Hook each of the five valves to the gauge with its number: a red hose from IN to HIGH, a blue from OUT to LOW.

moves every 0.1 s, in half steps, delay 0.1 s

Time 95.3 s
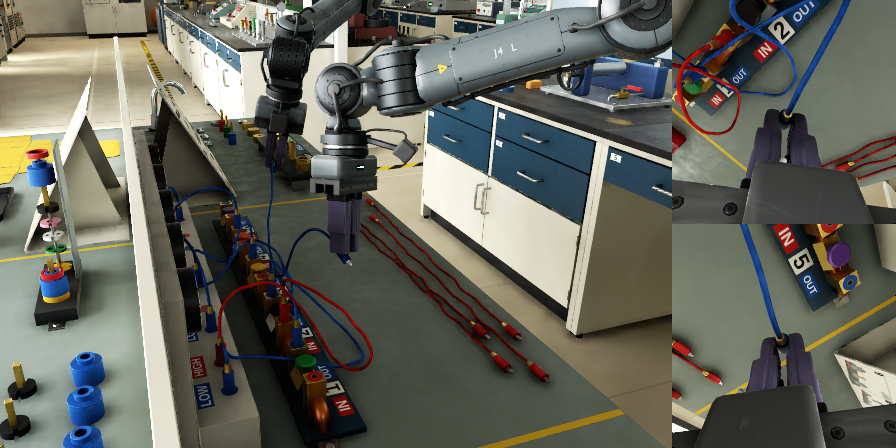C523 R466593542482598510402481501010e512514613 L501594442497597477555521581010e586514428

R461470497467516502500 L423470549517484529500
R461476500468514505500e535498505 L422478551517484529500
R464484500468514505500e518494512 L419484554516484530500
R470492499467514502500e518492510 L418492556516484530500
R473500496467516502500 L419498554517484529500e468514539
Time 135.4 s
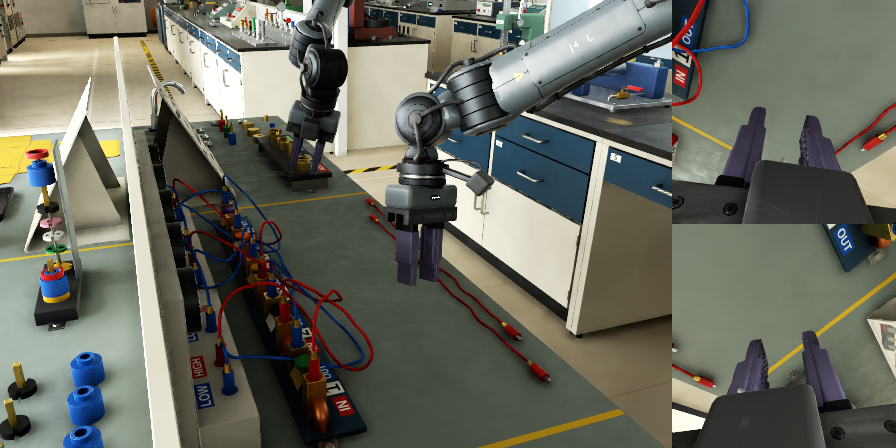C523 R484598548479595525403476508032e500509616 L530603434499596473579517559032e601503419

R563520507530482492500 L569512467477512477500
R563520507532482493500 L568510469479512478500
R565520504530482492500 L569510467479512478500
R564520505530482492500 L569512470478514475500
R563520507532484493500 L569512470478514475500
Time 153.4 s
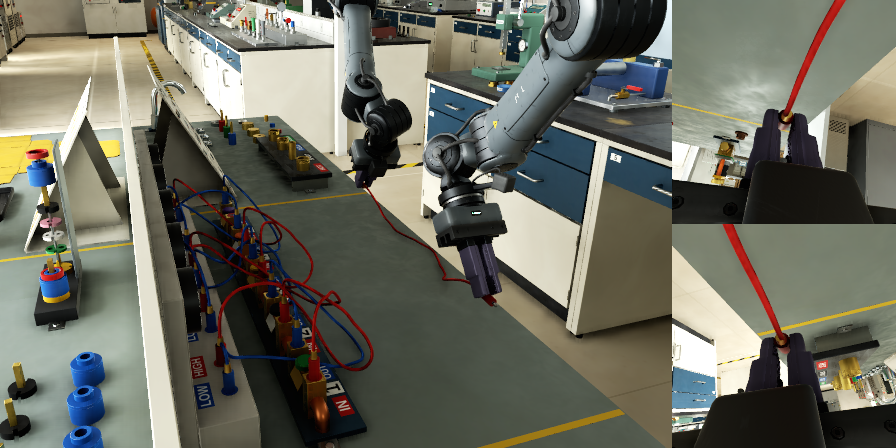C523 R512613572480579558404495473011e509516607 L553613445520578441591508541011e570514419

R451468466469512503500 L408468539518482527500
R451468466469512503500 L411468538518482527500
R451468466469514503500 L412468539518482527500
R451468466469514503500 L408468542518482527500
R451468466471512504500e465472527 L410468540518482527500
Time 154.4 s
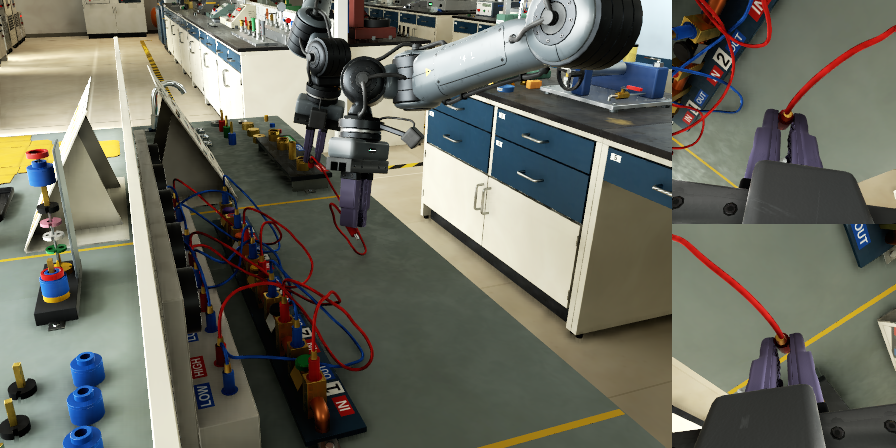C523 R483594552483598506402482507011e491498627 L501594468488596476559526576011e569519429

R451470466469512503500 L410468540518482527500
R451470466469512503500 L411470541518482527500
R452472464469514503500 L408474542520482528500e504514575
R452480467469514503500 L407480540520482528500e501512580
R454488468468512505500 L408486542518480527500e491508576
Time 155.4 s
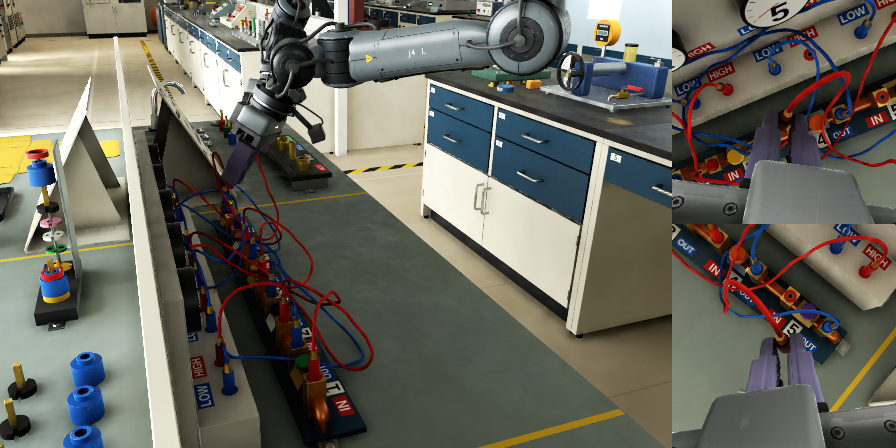C523 R459585535473587458408490539011e489491633 L452585490448585497518515597011e563523463

R458506469469512503500 L411506541516484526500
R468516473473510504500 L425516531514486522500
R477528477481508504500 L446528522512488518500e454494510
R488546479489506502500 L474546506508494510500e465498488
R495560482494504501500 L495562494504498505500e475500487
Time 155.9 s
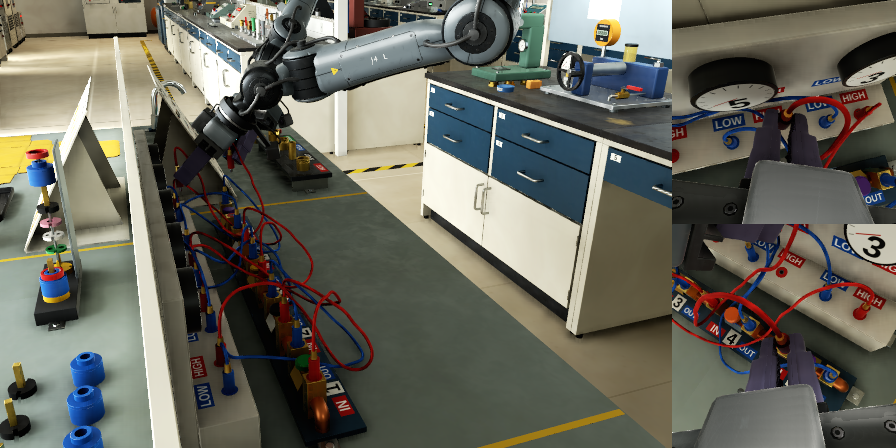C523 R448590526465572440413499549011e492498628 L430589500430572499501501600011e548521472

R502562487 L508564488
R506554492 L511556491
R503540495 L510540490
R501524496 L507526493
R499512497
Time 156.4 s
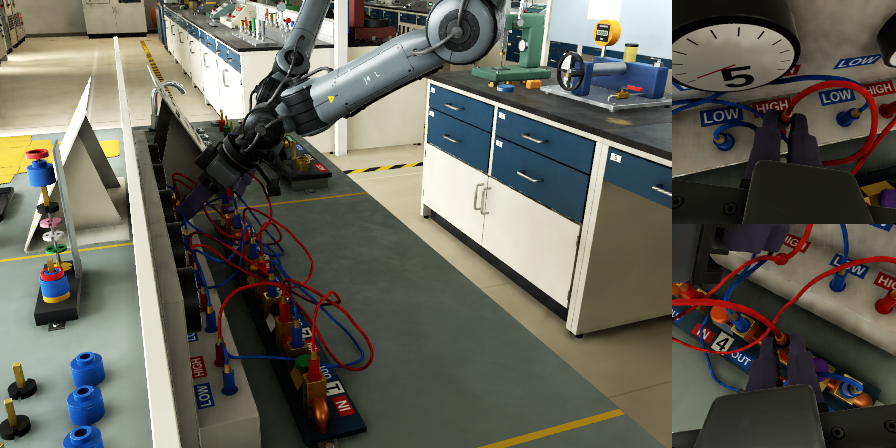C523 R449603523464571439414500550011e494505620 L432603497429571500500500600011e545521471

R500504500
L500500500
hold
hold
Le492500483
Le487502467
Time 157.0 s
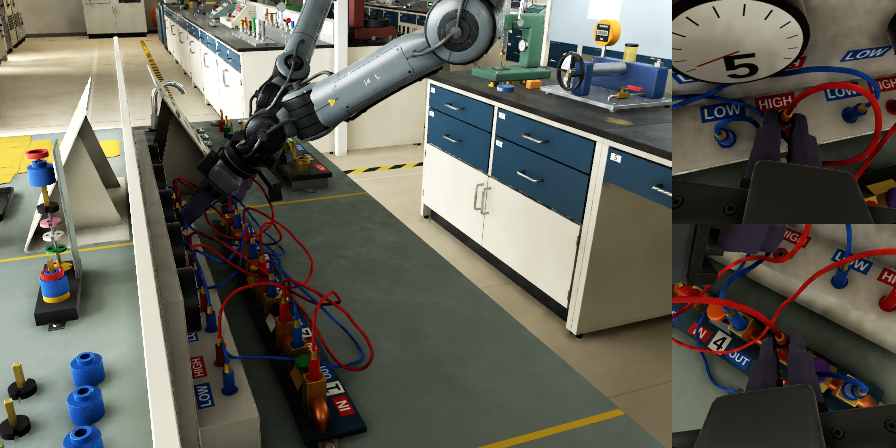C523 R449605523464571439414499550011e494506619 L432604497429571500500500600011e545521471

Le483502462
Le482500463
Le480498465
L500496500e482498466
L500482500e495502472
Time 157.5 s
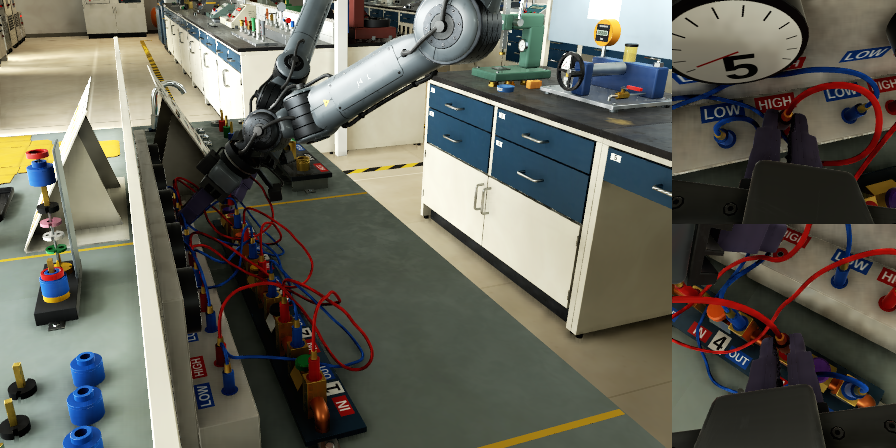C523 R449605523464571439414499550011e494506619 L432604497429571500500501600011e540521462

L500466500
L499448504
L499440504
L497448512
L494464523
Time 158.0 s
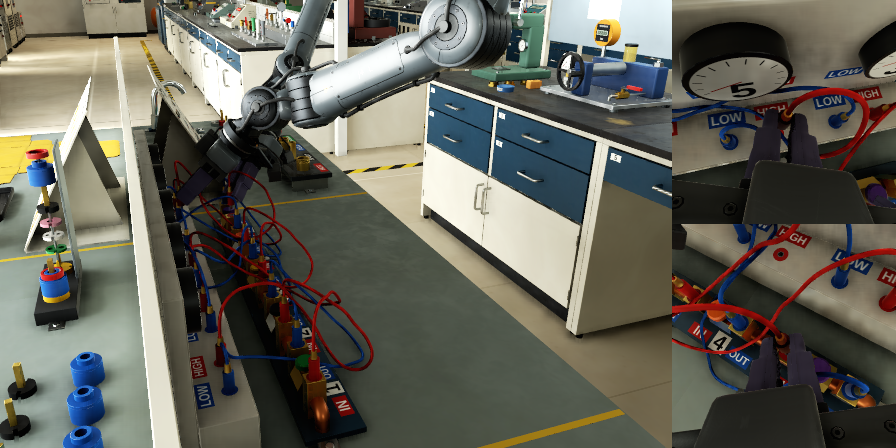C523 R449605523464571439414499550011e494506619 L432594498430571500501500600011e542522456

L491484538
L492504540
L495526528
L499542512
L501552503
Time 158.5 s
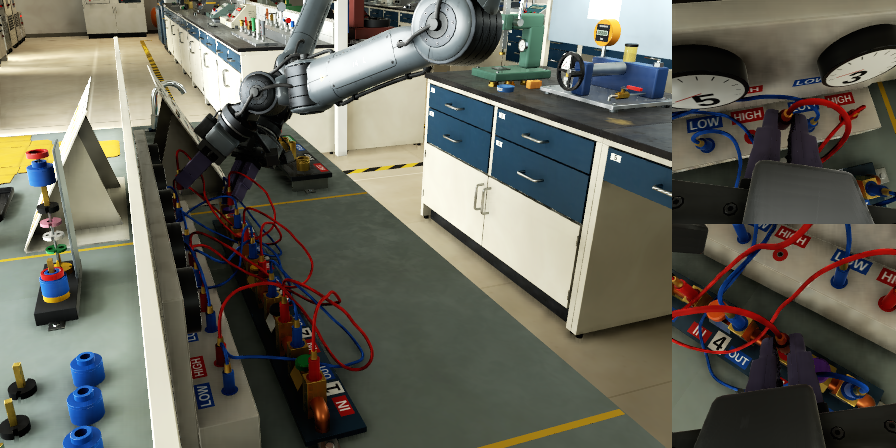C523 R449605523464571439414499550011e494506619 L430593506429571500500501600011e539521463

L500554500
L499552497
L502544494
L504528483
L504510476
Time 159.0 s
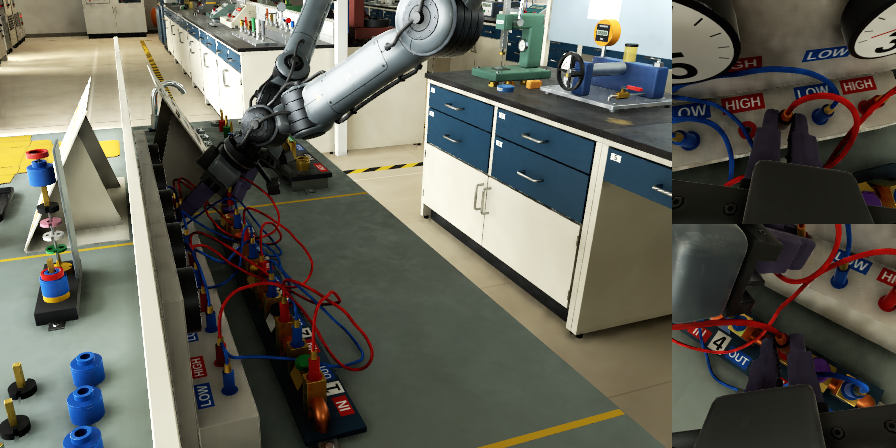C523 R449605523464571439414499550011e494506619 L430605505429571500500500600011e535519467

R500500500498500499500 L506502470
R500500500 L506500470
L505500475
L504500481
hold
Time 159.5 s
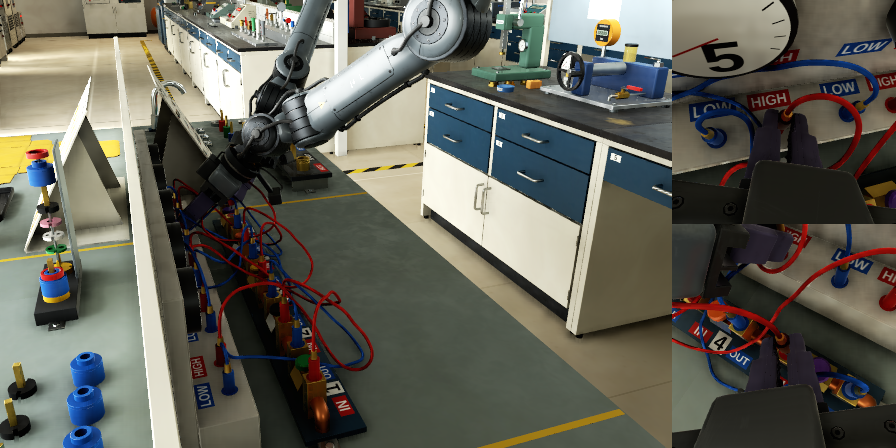C523 R449605523465571439414500550011e494506619 L432607498430571500500500600011e537520462

hold
L500500500
hold
hold
R500506500 L502500501
R500512500
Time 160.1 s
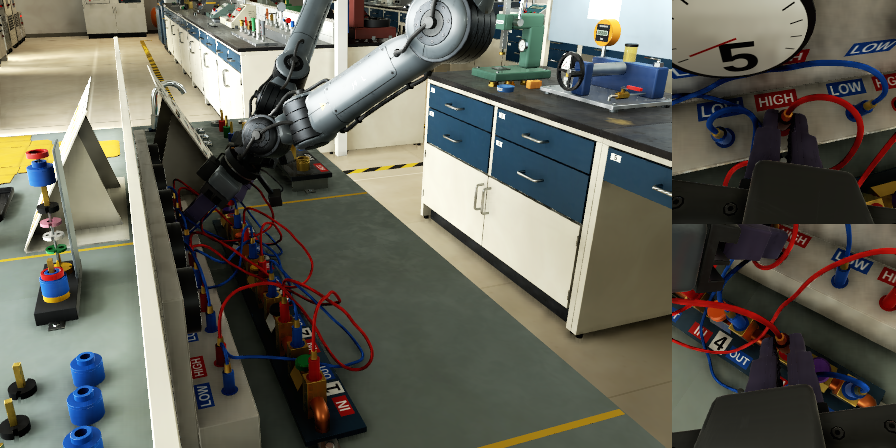C523 R449605523465571439414500550011e494506619 L432607497430571500500500600011e538521461

R501514498e494504491 L502502501
R500512500 L502504501
R500510500 L500506500
R504512501501500498500 L501510498
R504512501503500499500 L504512498
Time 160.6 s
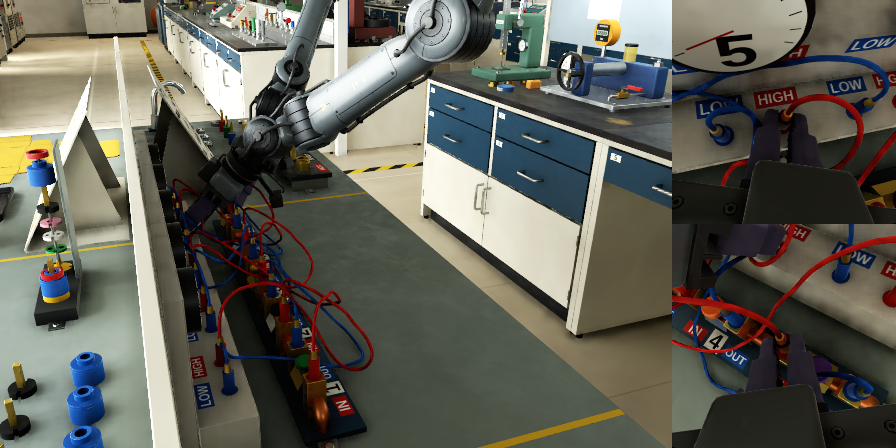C523 R449608523464571439414500550011e494507618 L432608497430571500501500600012e538521462

R505514503504500498500 L505516496499500497500
R508518506 L509520494499500494500
R510520507505500496500 L512522493
L512522493499500494500
hold
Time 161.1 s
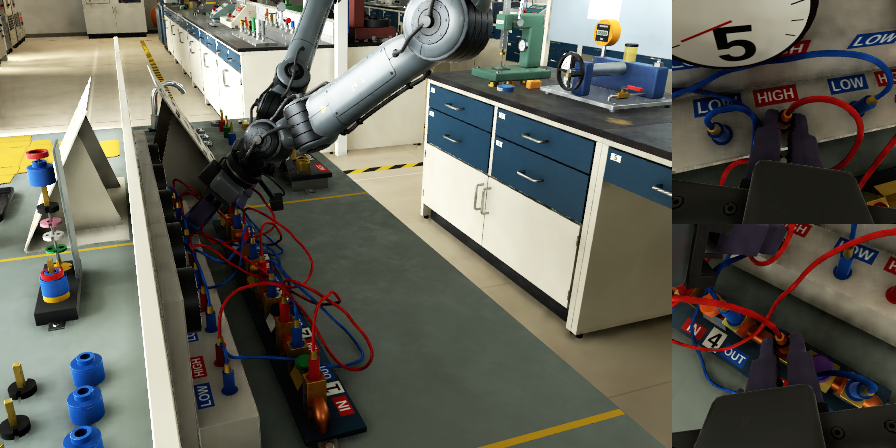C523 R449609523464571439414500550011e494507617 L433609497429571500501500600011e538520462

R510518507
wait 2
R512520508 L513522495
R512522508 L515524493498500492500
R513524509508498496500 L517526492497500491500
R515526510 L517530492
R515528510 L518532491
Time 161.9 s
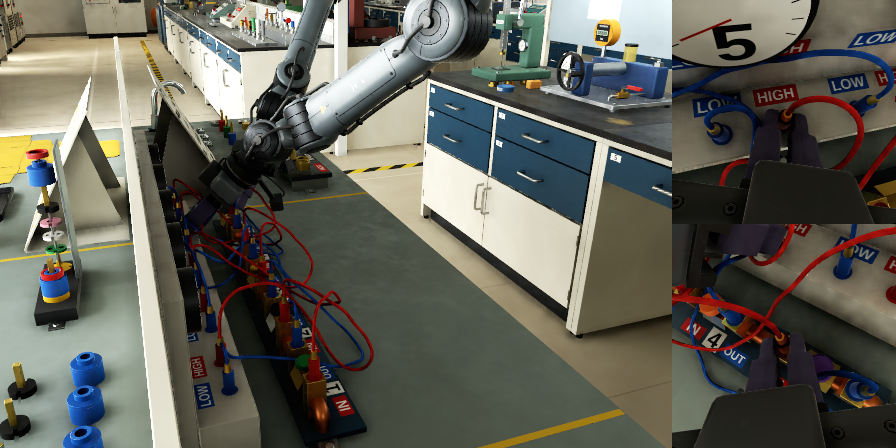C523 R449609523465571439413500550011e494507617 L432609497429571500501500600011e538520462

R515530510 L518532491
R515532510 L518532491
R515532510511500495500 L520532492
R516534511512500493500 L521536490497498491500
R518534512 L524540490498498489500
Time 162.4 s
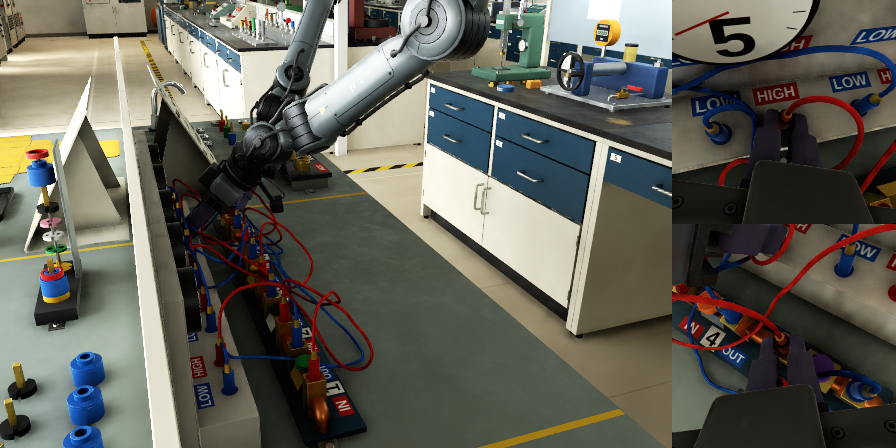C523 R449610523465571439413500550011e495508616 L432610497430571500501500600011e537520463

R520534514 L525540488
R518532512 L524538490
R513522509508500496500 L517526492497500493500
R507512505504500498500 L511514495498500496500
R502504501501500498500 L504504498498500499500
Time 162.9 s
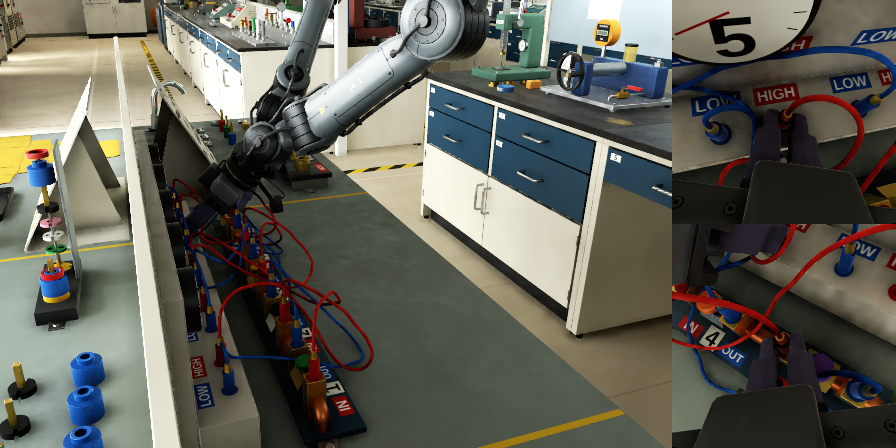C523 R449610523465571439413500550011e495508616 L432610497430571500500500600011e537520463

R498498499500500500500 L500496500499500502500
R498496499 L498496499
hold
L498496499501500503500
hold
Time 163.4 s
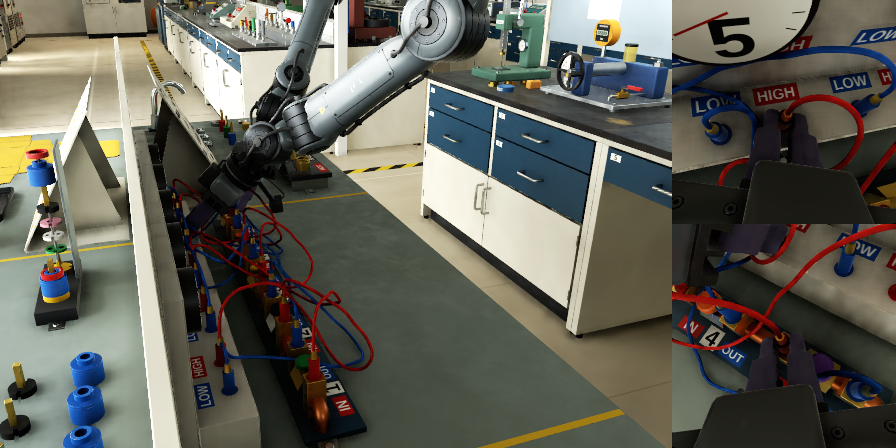C523 R449610523465571439413500550011e494508616 L432610497430571500500500600011e536520463

hold
R498496499497500501521 L498496499501500503521
hold
hold
hold
hold
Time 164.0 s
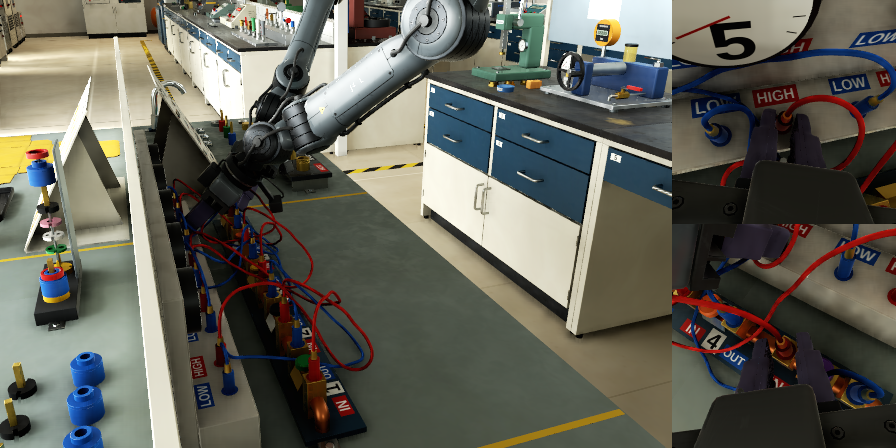C523 R448609523465570438413500550030e494508616 L432609497429570500500500600023e537520463

L504504501
R502500501 L503500499
R504492508 L510492500
R509484516 L520484499
R516474526 L538470502
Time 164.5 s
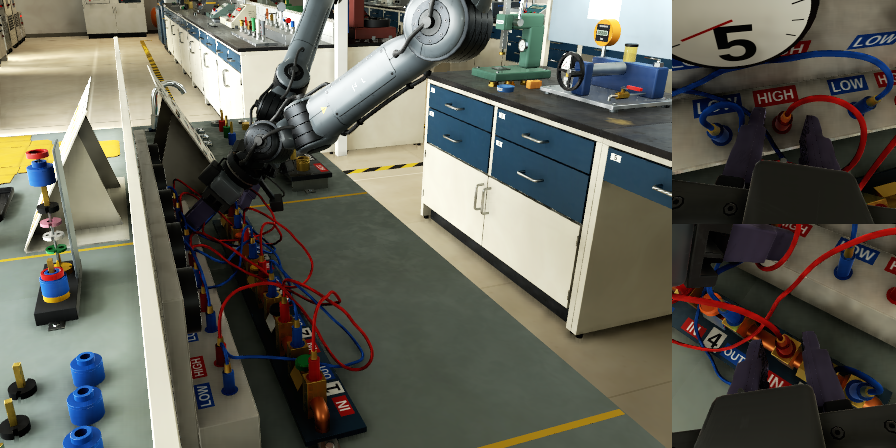C523 R449609524465570438413500550032e494507617 L433608497429570500500500600032e538521462

R520466528 L553456505
R524468526 L567446505
R524470521 L575442508e572506459
R528470516 L583446510
R533468515 L585452517
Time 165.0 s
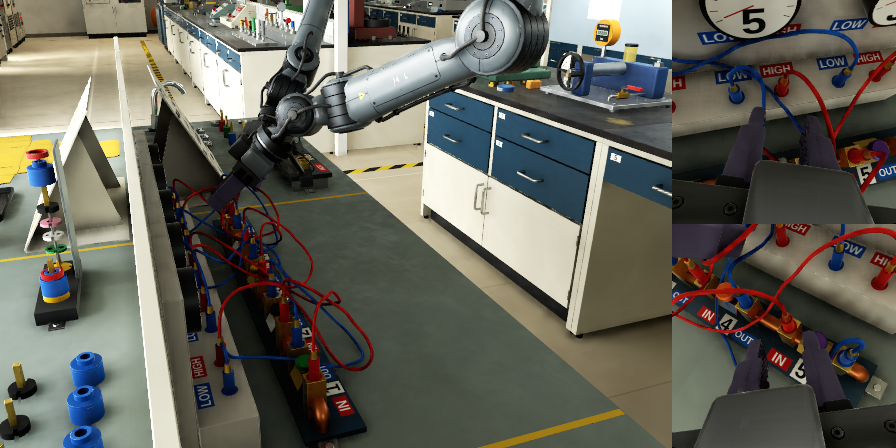C523 R455600531465571439413500550032e497499629 L450594498429570500501500600032e559523451

R542462517 L588460524
R551456518 L589464529
R557450520 L588468531
R559448521e508460537 L587470533e548494504
R554452520 L579474530e540492505
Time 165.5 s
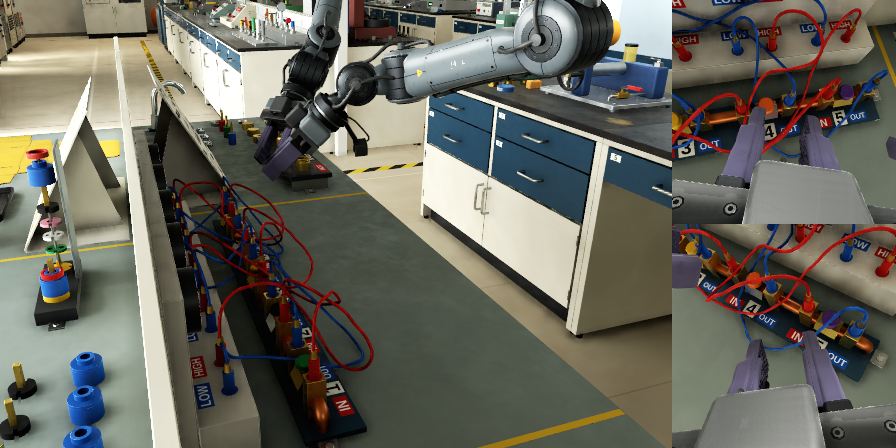C523 R469587536465571439413500550032e500490639 L474584505429570501501500600032e576522450

R545460516 L563478524
R532472510500500500500 L545486516
R517484507 L528492509
R506492502 L509496504
hold
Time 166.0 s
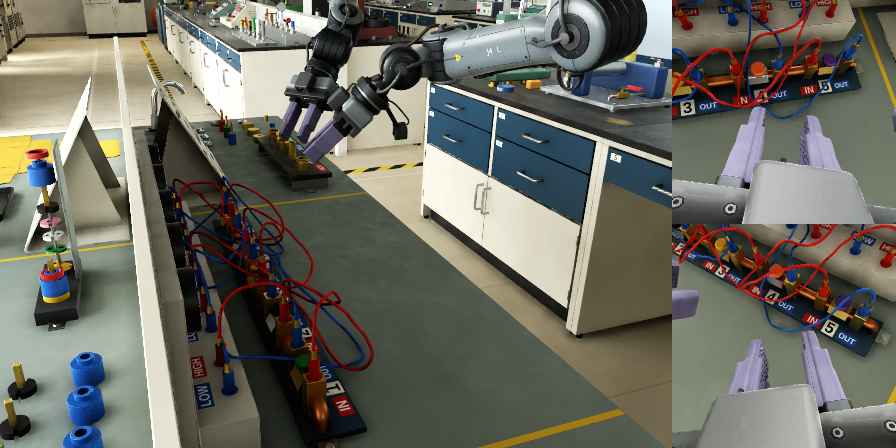C523 R478579539465571439413500550032e502485643 L488579510429570500501500600032e582521451

L500500500
hold
hold
hold
hold
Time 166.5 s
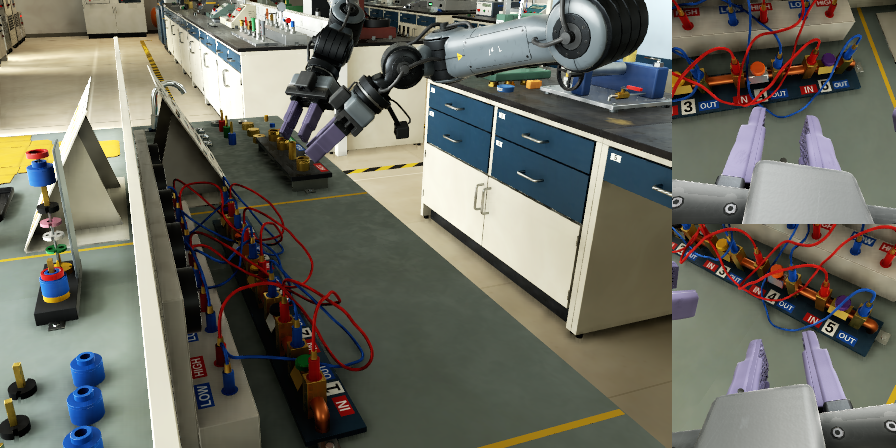C523 R478579539465571439413500550032e502484643 L488579510429570500500500600032e582520451

hold
hold
hold
hold
hold
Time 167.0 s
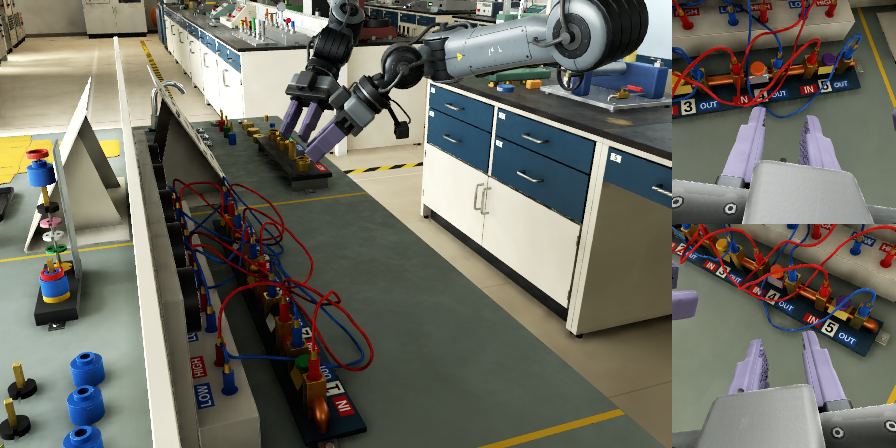C523 R478579539465571439413500550032e502485643 L488579510429570500500500600032e582520451

done
